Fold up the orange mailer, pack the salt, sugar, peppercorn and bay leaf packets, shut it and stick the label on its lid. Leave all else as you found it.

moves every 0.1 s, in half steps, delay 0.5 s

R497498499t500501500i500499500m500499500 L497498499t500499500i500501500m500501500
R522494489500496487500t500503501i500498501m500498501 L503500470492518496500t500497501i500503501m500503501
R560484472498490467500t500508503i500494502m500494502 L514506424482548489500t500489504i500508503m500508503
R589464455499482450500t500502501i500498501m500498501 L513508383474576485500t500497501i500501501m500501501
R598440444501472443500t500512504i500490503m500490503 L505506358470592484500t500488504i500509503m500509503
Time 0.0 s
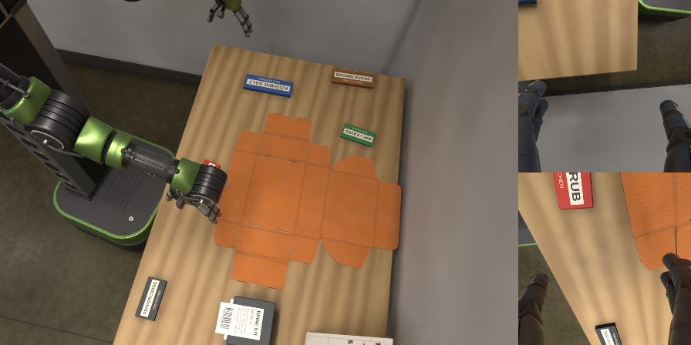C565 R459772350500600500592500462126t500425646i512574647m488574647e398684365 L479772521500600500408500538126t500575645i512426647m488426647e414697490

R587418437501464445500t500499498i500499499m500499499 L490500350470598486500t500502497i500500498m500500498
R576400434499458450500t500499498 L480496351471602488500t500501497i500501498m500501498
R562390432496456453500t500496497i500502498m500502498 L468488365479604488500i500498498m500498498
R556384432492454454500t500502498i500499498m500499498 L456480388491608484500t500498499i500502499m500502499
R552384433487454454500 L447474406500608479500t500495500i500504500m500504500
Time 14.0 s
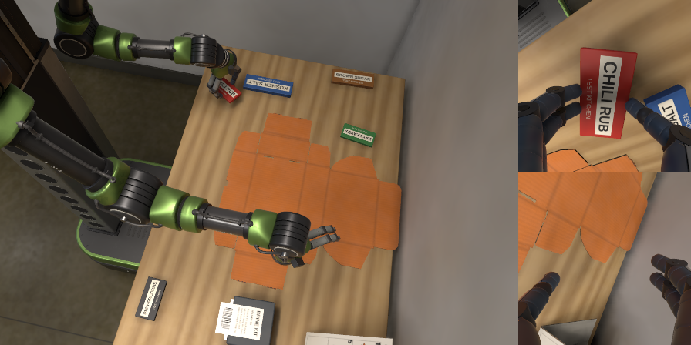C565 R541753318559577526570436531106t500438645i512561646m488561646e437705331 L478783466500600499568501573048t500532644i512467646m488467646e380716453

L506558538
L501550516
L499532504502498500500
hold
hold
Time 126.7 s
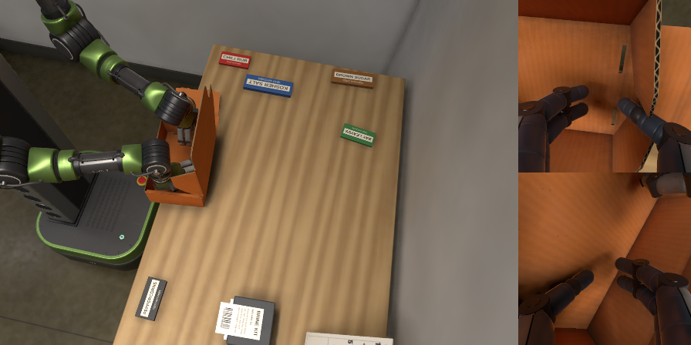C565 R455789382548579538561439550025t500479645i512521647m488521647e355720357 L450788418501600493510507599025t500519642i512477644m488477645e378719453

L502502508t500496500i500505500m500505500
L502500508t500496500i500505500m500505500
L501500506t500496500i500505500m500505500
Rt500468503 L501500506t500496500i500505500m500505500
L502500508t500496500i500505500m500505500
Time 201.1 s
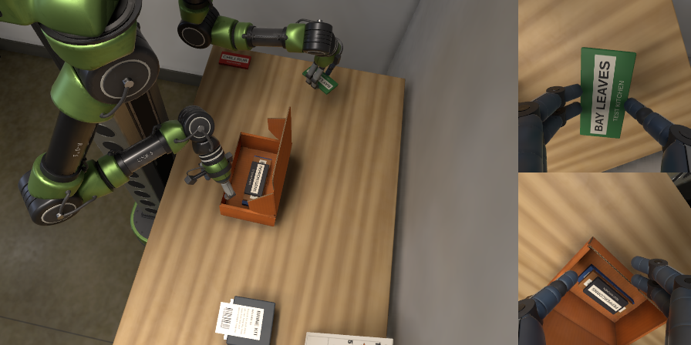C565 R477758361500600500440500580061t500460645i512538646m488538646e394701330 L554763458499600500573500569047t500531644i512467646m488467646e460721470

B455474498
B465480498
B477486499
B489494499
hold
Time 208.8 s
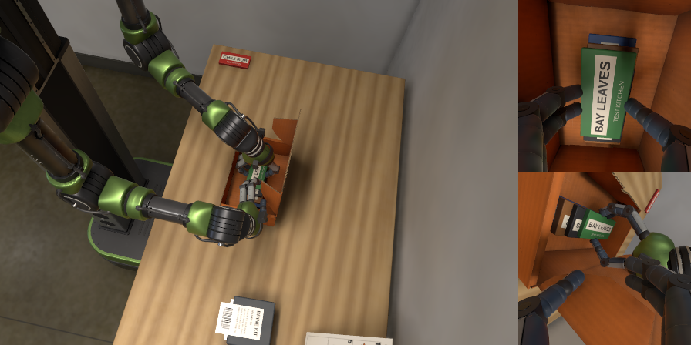C565 R504760354522553582458429556047t500468645i512531647m488531646e403721344 L505782383500600500598500478046t500531644i512468645m488468645e427720448

hold
hold
R535502463495500507500t500502500i500498500m500498500 L497504505
R572504427489500515500t500510498i500492499m500492499 L497496505t500472490i500524494m500523494
R604512399484500520500t500505500i500495500m500495500 L497496505t500474492i500521495m500521495
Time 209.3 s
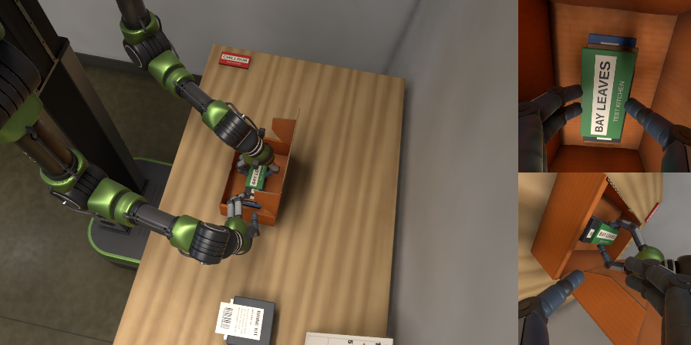C565 R499759345522553582451433556047t500467645i512531647m488531646e400721345 L505782383500600500598500478046t500531644i512468645m488468645e427720448

R617526398481500523500t500504500i500495500m500495500 Lt500481495i500516497m500516497
R617552418481498523500t500502501i500496500m500496500 Lt500494499i500506499m500506499
R611576448480498521500t500506499i500495499m500495499 Lt500501500i500499500m500499500
R597592495481498517500t500502500i500497500m500498500 Lt500502500i500499500m500499500
R582596535483500514500t500506498i500495499m500496499 Lt500500499
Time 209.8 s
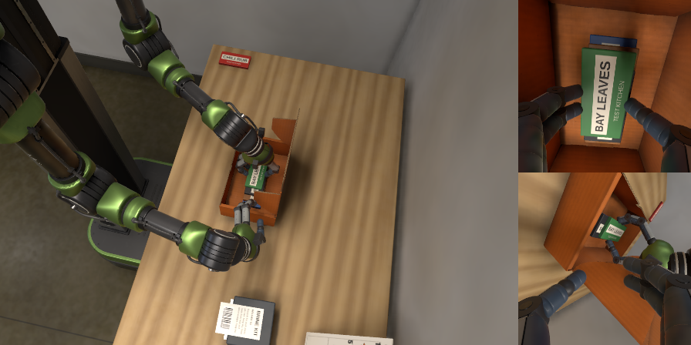C565 R505760339519556580453433558038t500472645i512528646m488528646e406720342 L505782383500600500598500478046t500531644i512468646m488468646e427721448

R558580577t500515495i500488497m500488497 Lt500501500i500499500m500499500
R537560602t500502500i500498500m500498500 Lt500504500i500496500m500496500
R519542613t500509497i500493498m500492498 Lt500506501i500494500m500494500
R506528609t500492503i500506502m500506502 L498494500t500506501m500495500
R495516595m500505502 L498476500t500503501i500498500m500498500
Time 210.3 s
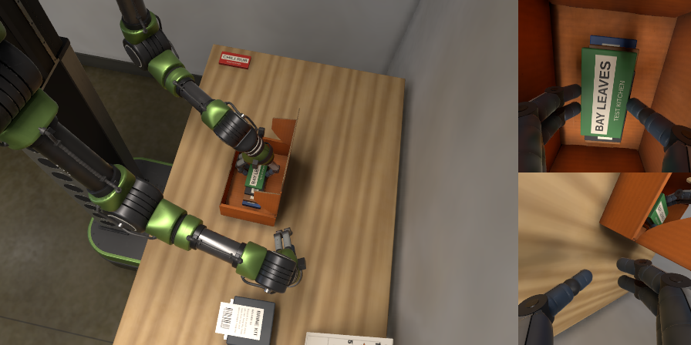C565 R528773326509567574462434565028t500477645i512522646m488522646e435712330 L505782383500600500598500478051t500534644i512466646m488466646e427721449

R489506580t500492503 L498454498
R489502552 L489434496
R492500528 L478422493i500500501m500500501
L459414489
L449408485
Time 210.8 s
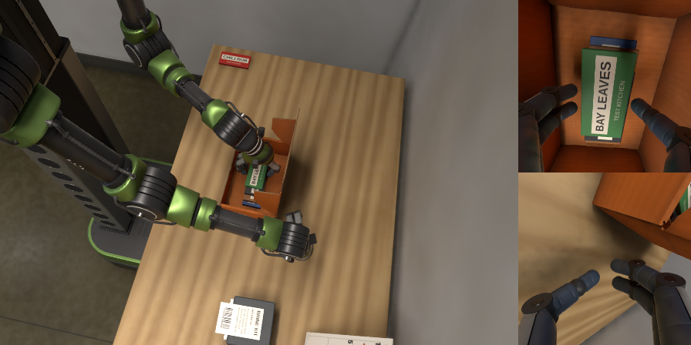C565 R535784346507570571465436568016t500484643i512517645m488517645e444708335 L505782384500600500598500478062t500540645i512460646m488461646e427721449

L466392485t500494500i500505500m500505500
L493376485t500497501i500503500m500503500
L515364486t500499500i500501500m500501500
L524360487t500490499i500508499m500508499
L526358488t500496500i500504500m500504500
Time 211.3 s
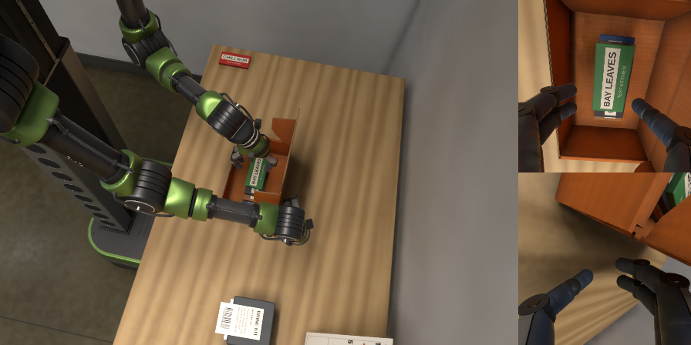C565 R533785354508571570465436568026t500478645i512521646m488521647e441710339 L501768382501600500598499478063t500540645i512460647m488460647e426721450

L526358490t500494499i500505499m500505499
L528358490t500485496i500513498m500513498
L532360489t500496500i500505500m500505500
L548372485i500504501m500504501
L568394483t500498501i500502500m500502500
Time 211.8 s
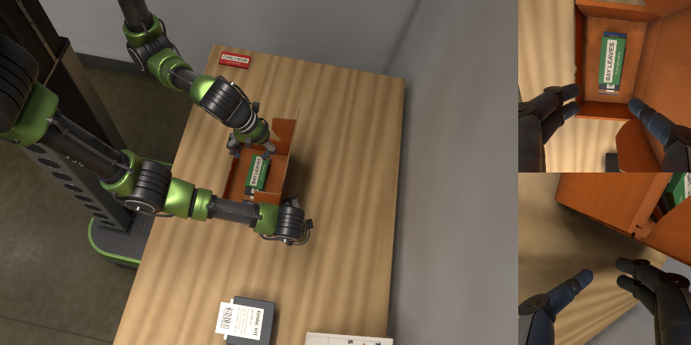C565 R533785354508570571465436568026t500478645i512521646m488521647e441710339 L501742379501600500598499478051t500534645i512466647m488466647e430720445

L595440485t500499501i500502500m500502500
L610482490t500493499i500506499m500506499
L587506495t500484495i500513497m500513497
L549508499t500497500i500502500m500502500
Lt500506502i500497501m500497501
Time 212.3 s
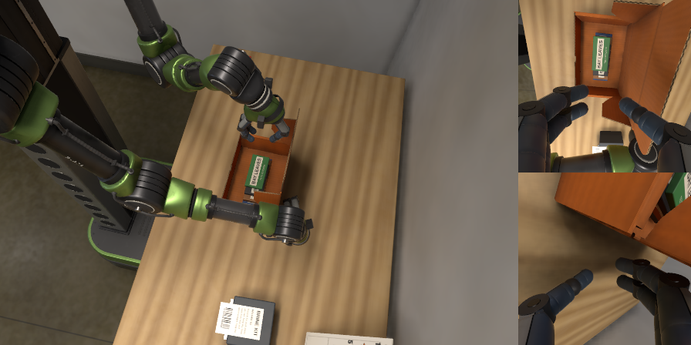C565 R533785354508570571465436568026t500478645i512521646m488521647e440710339 L508714376501600500598499478036t500526645i512473646m488473646e444715430

hold
hold
hold
hold
hold
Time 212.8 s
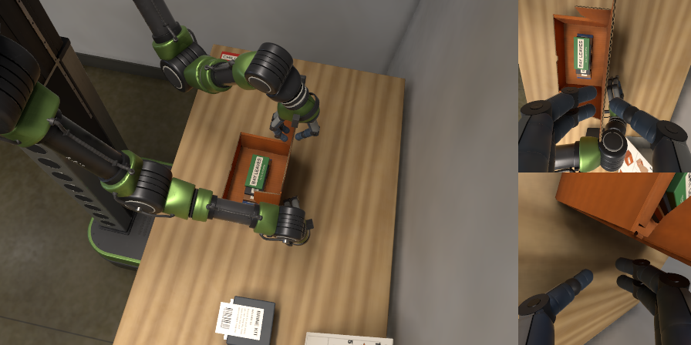C565 R534785354508570571465436568026t500478645i512521646m488521647e440710339 L525711374500600500598500478016t500516643i512482645m488482645e457708423

L498500502
L498500502
hold
hold
hold
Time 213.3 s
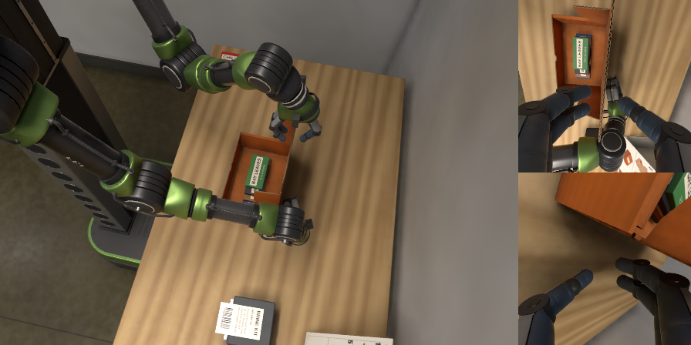C565 R533785354508570571465436568026t500478645i512521646m488521647e440710339 L525711374500600500598500478031t500525646i512476646m488477646e457709423

R490498502 L497518503t500497499i500501500m500501500
R484498503 L495536503500500498500t500491498i500506499m500506499
R477498505 L494552501499500496500t500498499i500501500m500501500
R477498505 L494554501t500490497i500508498m500508498
L494556501499500496500t500499501i500502501m500502501
R488500503500498500500 L494552501499500496500t500497500i500503500m500503500
L494540501t500489496i500509497m500509497
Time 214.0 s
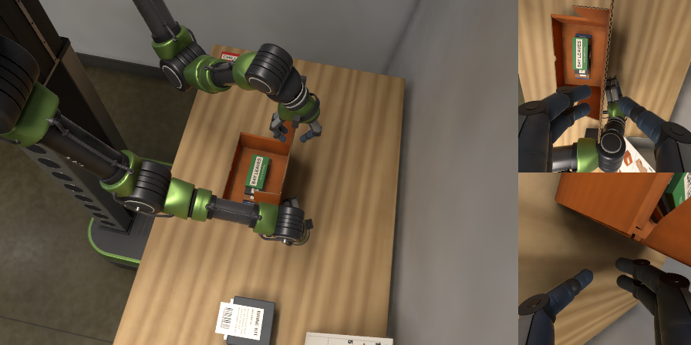C565 R533785354508570571465436568026t500478645i512521646m488521647e440711339 L525712374500600500598500478030t500524645i512477646m488477646e456709423

Lt500477489i500519493m500519493
R498498500 Lt500474486i500522491m500522491
Lt500484491i500514494m500514494
Lt500489495i500511496m500511496
Ri500501501 Lt500492497i500508497m500509497
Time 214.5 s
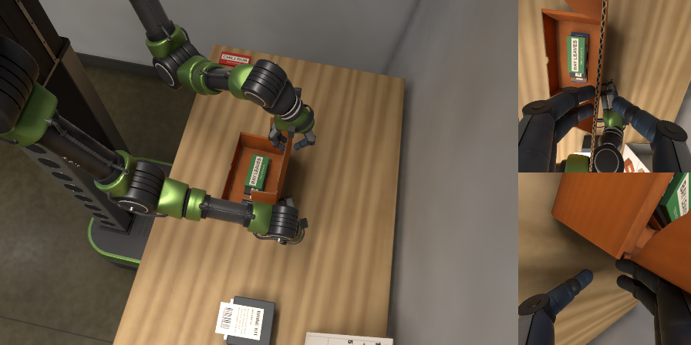C565 R530785355507570571464436568026t500478645i512521646m488521647e436712340 L524723374503600500598497478018t500517644i512482646m488482646e451712428

Lt500486493i500513495m500513495
Lt500484491i500514494m500515494
Lt500483490i500515493m500516493
Lt500482489i500516492m500517492
Lt500481490
Ri500500499 L498500500499500494500
L490502502494500473500i500517493
L480502504488500447500
L471504509483500422500
L463508510479500408500
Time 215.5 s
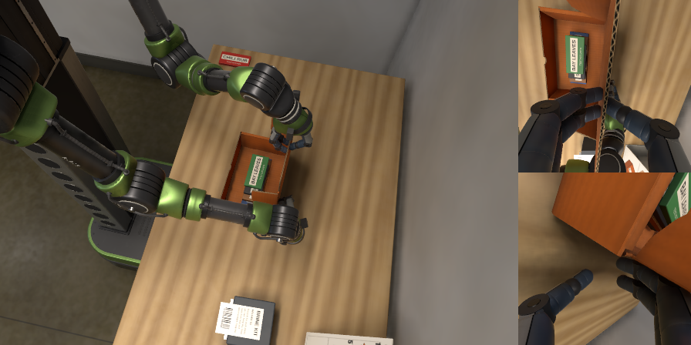C565 R530785355507571571464436568026t500478645i512522647m488521647e436712340 L524725374503600500598497478000t500506640i512491643m488491644e450713429

L461510511479500406500
L461512511480502410500t500480487i500516492
L463514510481502416500
L463518510484504420500
L465520508484504422500t500477485i500515493m500516493
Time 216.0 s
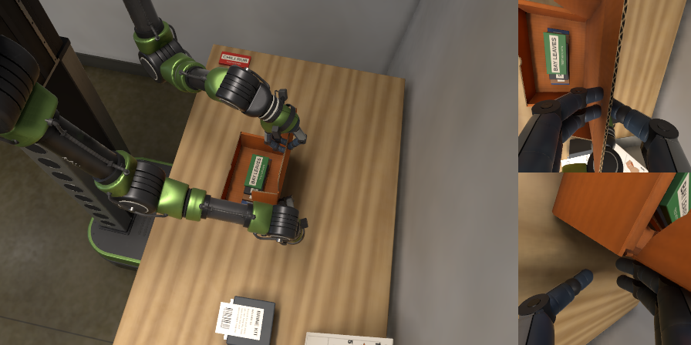C565 R530785355507570571464436568026t500478645i512521646m488521647e436712340 L523725375531595494593468480000t500506642i512492644m488491644e439717436

L465524508484502420500
L467528507483502416500
L466532505482502410500
L470534503481504406500
Ri500500501 L471536498480504412500
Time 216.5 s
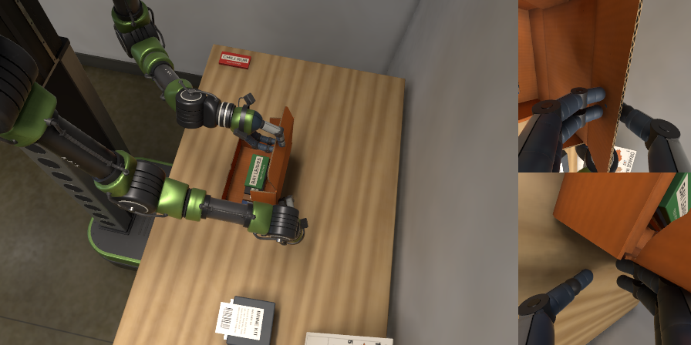C565 R530785354507570571464436568026t500478645i512521646m488521647e437712340 L516726377578560484559420488000t500509643i512492644m488492643e419721459

L473536498483506426500
L481532496489504449500
L491530496493502471500
L503526495
L509526496t500477485m500514494
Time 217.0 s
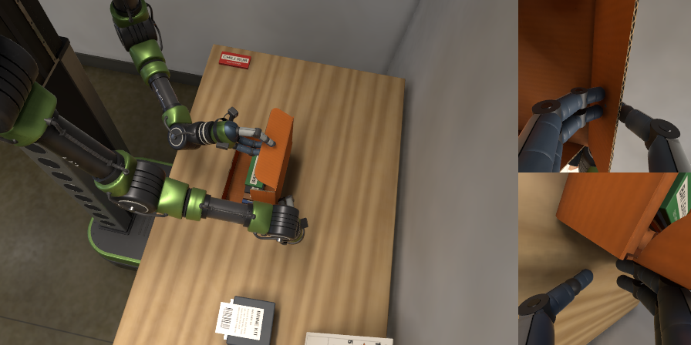C565 R530785355507571571464436568026t500478645i512521646m488521647e437712340 L511732379598505480505400499000t500509643i512492644m488492644e417720464

Ri500501500 L516526497
L520526496
L521524493
Ri500502499 L523522495
L523520495t500480488
